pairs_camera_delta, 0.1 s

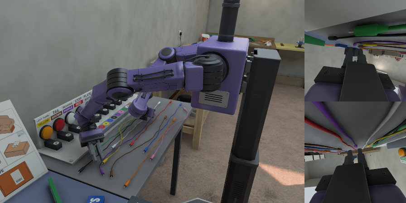R -9 74 1330, 30 20 93, -92 -18 34, 18. L -219 231 946, 40 80 -45, 87 -17 47, 18. Base. Camera 634, 4 -92 -40

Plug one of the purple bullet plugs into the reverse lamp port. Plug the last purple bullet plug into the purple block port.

R: position x=+2 y=-2 z=+5 rotation rx=-0.1 ry=+0.0 rz=+0.1 | L: position x=+2 y=+2 z=-3 rotation rx=+0.1 ry=-0.1 rz=+0.1 | base forward=+0 left=+0 turn_left=+0.0
